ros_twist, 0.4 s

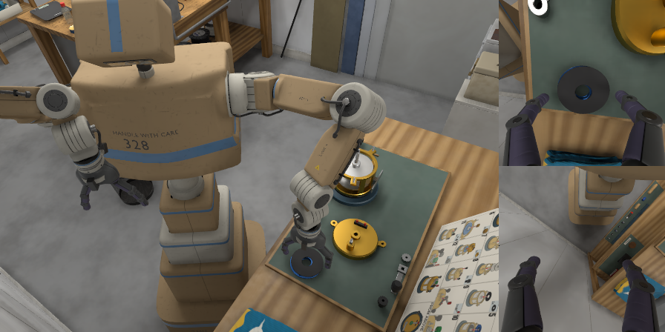R 265 -101 286, 0 0 -100, 0 100 0, 126, tips 0 -74 146, 0 74 147. L 319 379 49, 0 0 -100, 41 91 0, 105, tips 0 61 146, 0 -60 147. Base. Camera 824 284 999, -68 -5 -74, 2 100 -8

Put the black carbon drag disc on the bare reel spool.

right_twist: {linear: {x: 0.000, y: 0.000, z: 0.000}, angular: {x: 0.00, y: 0.00, z: 0.00}}
right_gripper: {position: 0.126}
right_thumb: {thumb_x: 0.000, thumb_y: 0.000, thumb_z: 0.000}
right_index: {index_x: 0.000, index_y: 0.000, index_z: 0.000}
left_twist: {linear: {x: 0.003, y: 0.004, z: -0.031}, angular: {x: 0.00, y: 0.00, z: 0.00}}
left_gripper: {position: 0.106}
left_thumb: {thumb_x: 0.000, thumb_y: 0.000, thumb_z: 0.000}
left_index: {index_x: 0.000, index_y: 0.000, index_z: 0.000}
cmd_vel: {linear: {x: 0.000, y: 0.000}, angular: {z: 0.000}}
